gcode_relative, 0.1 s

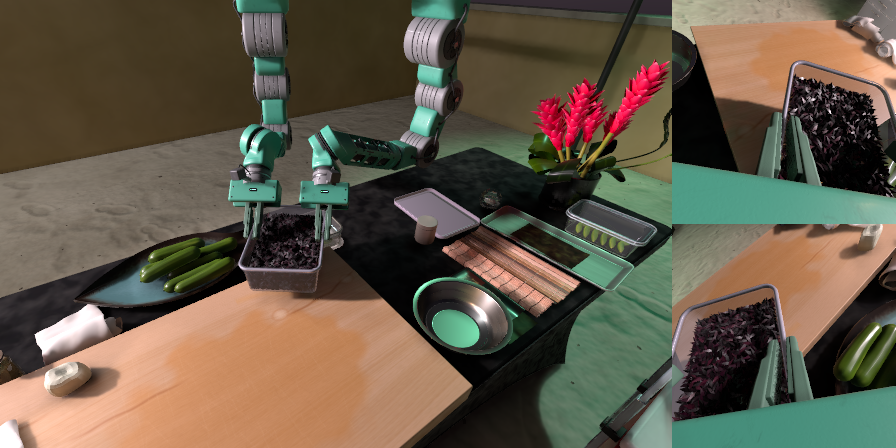R 505 -101 910, 78 16 -61, 19 -98 -2, 9. L 474 55 910, 79 14 -60, 19 -98 2, 9. Base. Camera 1035 215 1388, -79 -18 -59, -23 97 1

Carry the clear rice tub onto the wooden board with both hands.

T1 G91 G1 X19.2 Y-7.3 Z0.0 A0.3 B0.2 C-0.9 S0.0
T2 G91 G1 X23.8 Y-7.2 Z-0.2 A-0.1 B-0.1 C-1.0 S0.2
